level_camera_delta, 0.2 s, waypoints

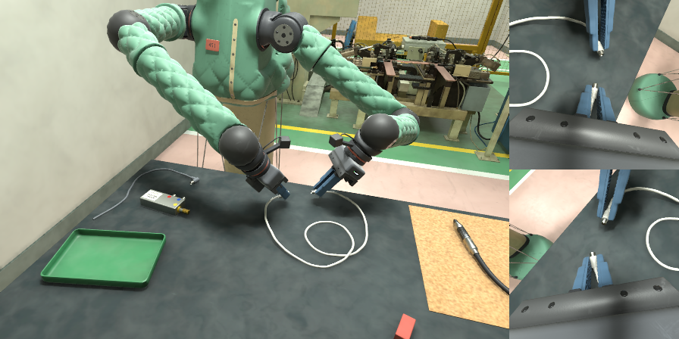R 84 497 728, 53 79 31, 54 -3 -84, 12. L 184 495 743, -60 80 -2, -6 -3 100, 11. Camera 534, 1 51 86, 100 -2 0

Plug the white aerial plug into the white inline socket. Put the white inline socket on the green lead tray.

R497468496490503495488 L491468499510491502489
